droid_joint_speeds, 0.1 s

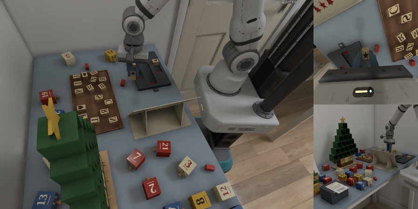R joints -2 18 123 1 39 92, 483 16 86, 0 1 -100, 100 0 0, 21. Torso joints 434. Base. Camera 462 564 601, -11 -60 -79, -99 4 11

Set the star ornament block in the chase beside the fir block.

[0.39, -0.27, 0.41, 0.00, -0.16, 1.43, 1.00, 0.000, 0.000, 0.000, 0.00]
